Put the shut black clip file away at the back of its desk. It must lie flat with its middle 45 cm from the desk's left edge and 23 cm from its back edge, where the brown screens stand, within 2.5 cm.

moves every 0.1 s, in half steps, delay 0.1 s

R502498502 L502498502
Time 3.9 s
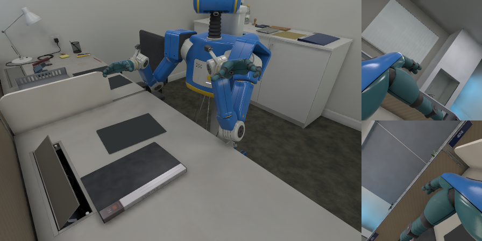C535 R426594487517493402402505482096t515488623i521606624m504606625e453657595 L537563398461497408413533536096t515512623i521394624m504394625e557654452

R502492502 L502494502
R502480502e500484498 L502482502e500484500
R502466500e500468500 L502466500e502468502
R502452502e500454500 L502452502e500454500
R502442502e493450495 L504442501e493448495
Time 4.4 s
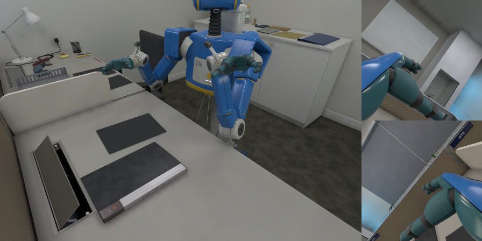C535 R426590487517493402402506482096t515488623i521606624m504606625e452654595 L537559398461497408413533536096t515512623i521394624m504394625e556650452

R502440502e493450495 L502442502e493446495
R502448500e495452497 L502448500e496452499
R502454502e500456500 L502454502e500456500
R502454502e500458500 L502454502e500458500
R502454502e500456500 L502454502e502458500
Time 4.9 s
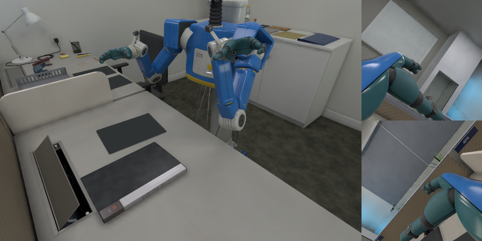C535 R426577487517493402402506482096t515488623i521606624m504606625e451642594 L537546398462497408413533536096t515512623i521394624m504394625e555638451

R502452500e500456498 L502454502e500456500
R502456500e502458500 L502458502e502460502
R502464502e509460505 L502464502e507466507
R502480502e511474506 L502480502e509480509
L502492502
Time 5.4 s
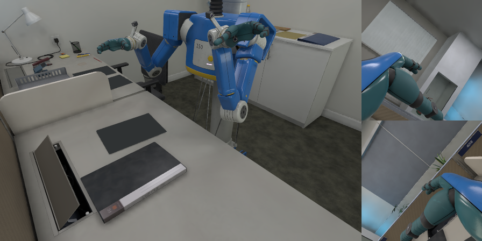C535 R426567487517493402402506482096t515488623i521606624m504606625e452631594 L537536398461497408413533536096t515512623i521394624m504394625e556627451

hold
hold
hold
hold
Lt501500500i500499500
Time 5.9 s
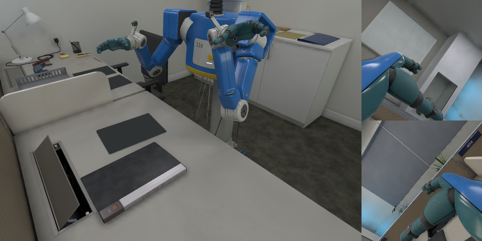C535 R426567487517493402402506482096t515488623i521606624m504606625e453630595 L537536398461497408413533536096t515512623i521394624m504394625e557626452

Lt524485503i501491496m500495499
Lt552455494i502480490m500483497
Lt558426475i505465476m500470490
Lt530411456i505468475m500463481
Lt495425457i503482483m500476486
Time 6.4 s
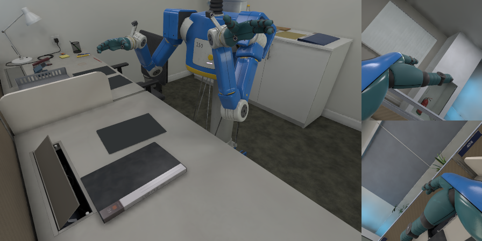C535 R426566487517493402402506482096t515488623i521606624m504606625e453630595 L537536398461497408413533536075t574459612i524369610m504370620e557626452

Lt480455473m500487490
Lt482480488i501498497m500493494
Lt490492496i500499499m500494494
L498498502t494496498i500499499
L485502510501504494500i500499498
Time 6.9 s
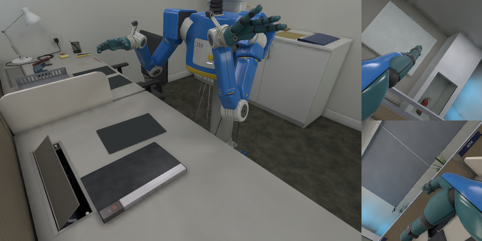C535 R426566487517493402402506482096t515488623i521606624m504606625e453630595 L537536398461497408413533536029t558398575i526359601m504348603e557626452

L468508519504508487500i500498498
L452514529507512481500i500498497
L439518537508514475500e489500506
L427526543510516468500e489500508
L422534546511520466500e485502510
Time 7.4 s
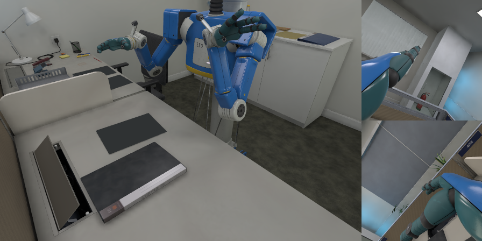C535 R426566487517493402402506483096t515488623i521606624m504606625e453630595 L527539403455507411420542543029t555396575i526357598m504347602e554627453

L420540548513522464500e484504514
L422544548513522464500e492498503
L426550547513520464500e498500500
L432556544511520464500e502500500
L435560542513522464500e502502502
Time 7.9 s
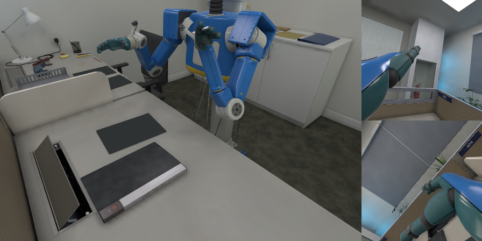C535 R426566487517493402402506483096t515488623i521606624m504606625e453629595 L504553416447533422448559561029t555396575i526357597m504347602e552627455

L441566539513522464500e503506506
L447570538513520464500e504512514
L451574535513520464500e507514517
L456576533513520466500e511514519
L462578530513520466500e512516516
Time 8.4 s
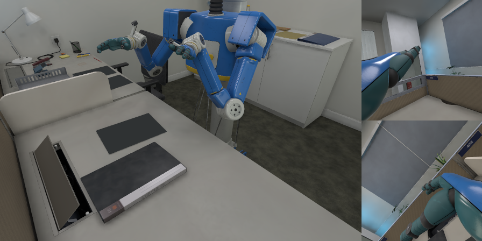C535 R426566487517493402402506482096t515488623i521606624m504606625e453629595 L489572426449558437480563575029t555396575i526357597m504347602e553629457

L468580527513522464500e516516516
L471582524513522464500e518514514
L477584522511520464500e520514511
L481584521511520466500e520514509
L484584516513520466500e519510507
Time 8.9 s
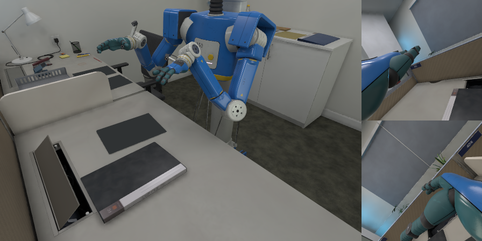C535 R426567487517493402402506482096t515488623i521606624m504606625e453629595 L481595433461579452514556582029t555396575i526357597m504347602e557633461

L486584514513520464500
L490584512513520464500e516512516
L492584511513520464500e515512518
L493582509513520466500e512508510
L495582505511520466500
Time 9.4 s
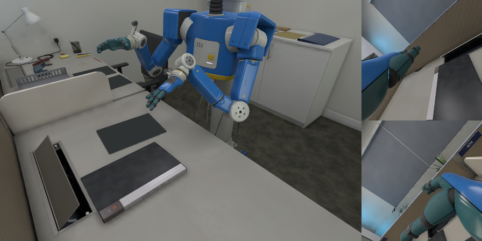C535 R426566487517493402402506482096t515488623i521606624m504606625e453629595 L479618437482593467543537582029t555396575i526357597m504347602e562635464

L496584501511520464500
L496582501513520464500
L498580498513520466500
L497580496513520466500
L497576494511520466500
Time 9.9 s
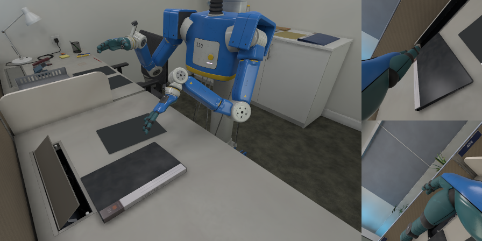C535 R426566487517493402402506483096t515488623i521606624m504606625e453630595 L478638437505597478564514576029t555396575i526357597m504347602e564636464

L497570494510518468500
L499560494508516475500
L499548496509512478500
L499534496506510485500
L500520498503506492500
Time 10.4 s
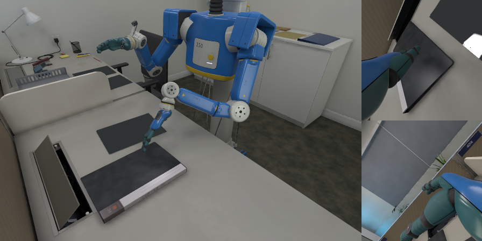C535 R426566487517493402402506483096t515488623i521606624m504606625e453630595 L478656436529594485575488565029t555396575i526357597m504347602e561634462

L502510500501502496500
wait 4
L502496500
hold
L502494500
hold
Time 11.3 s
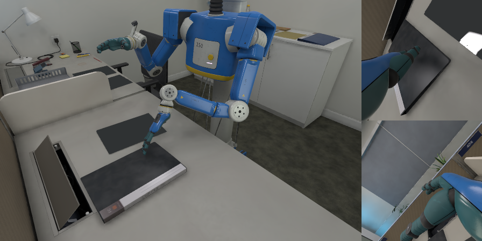C535 R426566487517493402402506482096t515488623i521606624m504606625e453630595 L478658436532594485576485564029t555396575i526357597m504347602e561634462

hold
hold
L504504501500502500500
L504524499
L504540499
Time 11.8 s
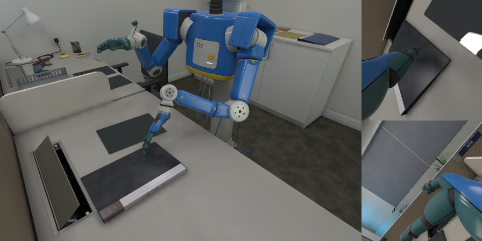C535 R426566487517493402402506482096t515488623i521606624m504606625e453630595 L478659436531594485576485563029t555396575i526357597m504347602e561634462

L502540500
L502532500
L502526502m501500500
L506522499i501500500
L513512494i502501501m504502503
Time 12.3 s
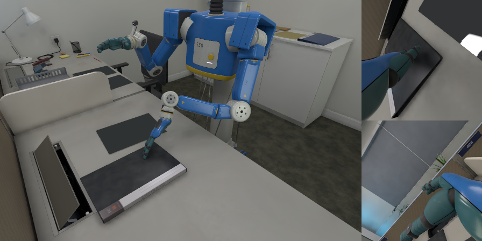C535 R426566488517493402402505482096t515488623i521606624m504606625e453629595 L478666436530594483576487563031t555396575i525356596m502345600e563635464

L522508487i503502502
L537508478i503503503m504504505
L555510472i501503503m502505506
L571510463i500502503m501507508
L579510456i500502503
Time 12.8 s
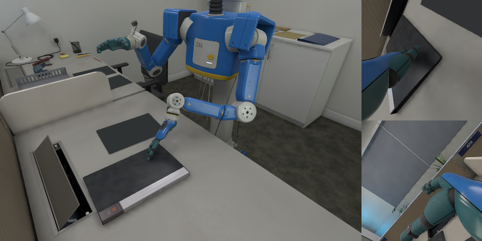C535 R425566488517493402402506482096t515488623i521606624m504606625e453630595 L485666432528594482577489563032t555396575i528355594m506343597e570636463

L584510450i500503504m500507508
L583510446i500504506m500508509
L581510442i499505506m499508509
L578512436m499509510
L571512431i500505506
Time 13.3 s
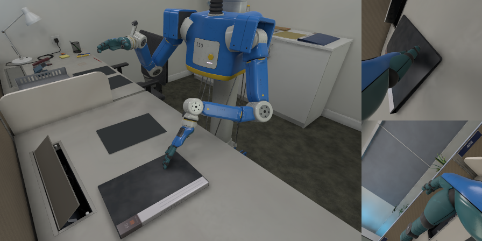C535 R426566488517493402402505482096t515488623i521606624m504606625e453630595 L503666419528594482577489562031t555396575i527355596m505344599e587635460

L566512426i500504505m500509510
L557512419i500504505m500509510
L545514417i500503503m500509510
L531514409i500503504m500509510
L517514407
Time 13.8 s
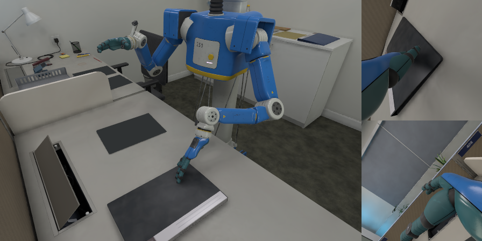C535 R426566488517493402402505482096t515488623i521606624m504606625e453629595 L515666400527594482578490562030t555396575i526357597m504346601e596631456

L497514409i501504504m500509509
L483514410i501506505
L470514415m501508508
L460514421i502502501
L451514428i502500500m502506506
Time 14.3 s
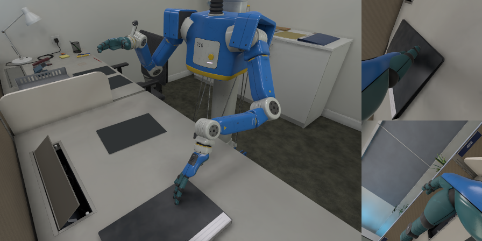C535 R426566488517493402402505483096t515488623i521606624m504606625e453630595 L511666378528594482577490563027t555396575i526360600m503349605e588625446

L451516438i502499499m503505505
L456514450m503504504
L466514462i503499499
L476512475m504504504
L486512486
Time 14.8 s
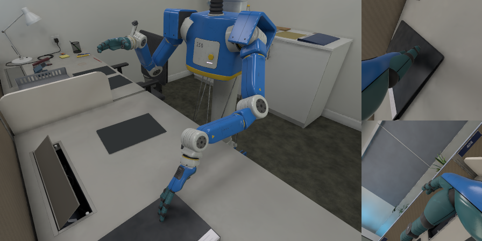C535 R426566488517493402402505482096t515488623i521606624m504606625e453630595 L499666365528594482576489563028t555396575i526358598m503348603e571618439

Li502500500
L500512500i502500500m504504505
hold
Li501500501m504504504
Lm504504504
L502496502i501500500
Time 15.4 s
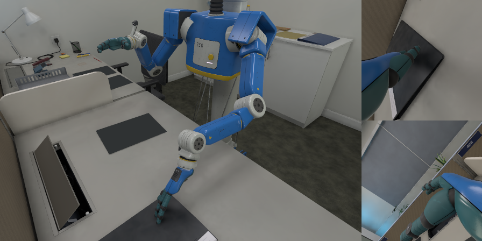C535 R426566488517493402402505482096t515488623i521606624m504606625e453630595 L498666363528594482576489564029t555396575i528357597m504348603e567616438

L502470502i500501501m505503504
L505446503m504503503
L505428507i499499499m501500500
L515420520m497497497
L523418533m497496496
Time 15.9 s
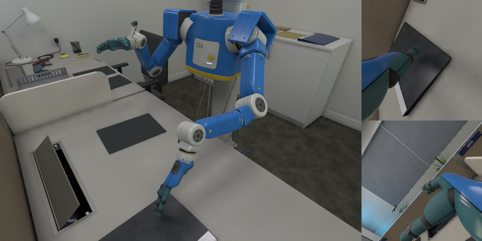C535 R426566487517493402402506482096t515488623i521606624m504606625e453630595 L499655364531594485576485563028t555396575i527357598m508350606e568614436

L533428548
L541436559
L548446566
L551454571
L551464571
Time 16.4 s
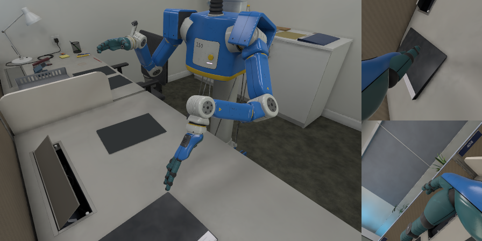C535 R426566487517493402402505482096t515488623i521606624m504606625e453630595 L508639378531594484576485563030t555396575i527357597m505347602e579615436

L546474568
L541482557
L530488542
L518492526
hold
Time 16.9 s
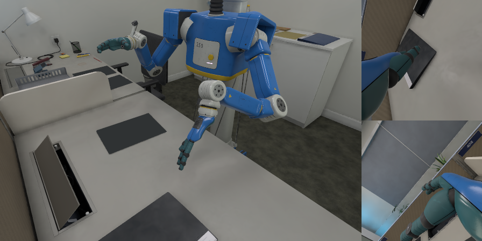C535 R426566487517493402402505482096t515488623i521606624m504606625e453629595 L518634392531594484576485563030t555396575i527357597m505347602e591619440

hold
hold
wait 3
L501498504
hold
hold
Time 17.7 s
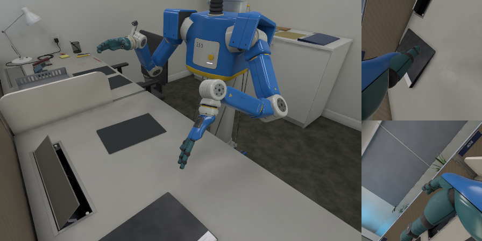C535 R426566487517493402402505482096t515488623i521606624m504606625e453630595 L518634392531594485576485563030t555396575i527357597m505347602e591619441

hold
hold
hold
hold
hold
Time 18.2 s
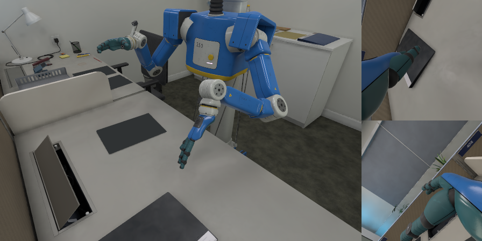C535 R426566487517493402402506482096t515488623i521606624m504606625e453630595 L518634393531594485576485563030t555396575i527357597m505347602e591619441

hold
hold
hold
hold
hold
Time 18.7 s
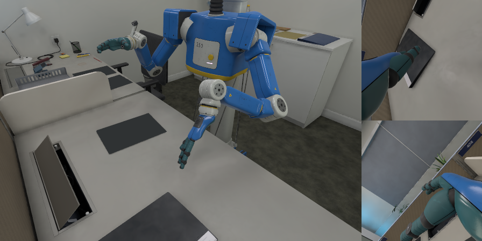C535 R426566487517493402402506482096t515488623i521606624m504606625e453630595 L518634393531594485576485563030t555396575i527357597m505347602e591619441

done
